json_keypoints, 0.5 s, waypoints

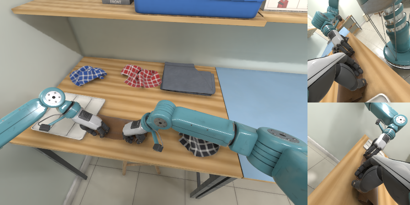R 399 126 794, 0 1 -100, 7 100 1, 16, tips 16 33 124, 21 64 125, 4 65 125. L 406 288 794, 1 0 -100, -2 100 0, 18, tips 15 -31 124, 21 -62 125, 4 -65 125. Base. Head 9 49. Camera 159 11 1324, 65 10 -75, 15 -99 0
{"right": {"points": [399.0, 124.5, 914.3, 398.3, 107.6, 794.1, 400.7, 143.8, 794.5], "thumb": [15.6, 33.3, 123.6], "index": [20.8, 64.2, 125.0], "middle": [4.0, 64.8, 124.9]}, "left": {"points": [405.1, 287.7, 914.5, 405.7, 306.9, 794.5, 406.5, 269.0, 794.4], "thumb": [15.3, -30.6, 123.9], "index": [21.1, -62.1, 125.1], "middle": [4.3, -64.9, 125.0]}, "base": [0.0, 0.0, 0.000], "head": [0.151, 0.851]}

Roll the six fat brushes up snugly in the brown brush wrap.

{"right": {"points": [399.8, 124.0, 911.1, 398.8, 114.1, 791.1, 400.1, 134.1, 791.1], "thumb": [16.3, 48.8, 119.4], "index": [20.8, 52.5, 121.6], "middle": [4.0, 58.8, 123.0]}, "left": {"points": [404.6, 286.4, 911.5, 405.0, 296.8, 791.5, 405.4, 276.8, 791.4], "thumb": [16.4, -48.4, 119.0], "index": [20.9, -52.9, 121.6], "middle": [4.3, -57.8, 123.2]}, "base": [0.1, 0.1, 0.000]}
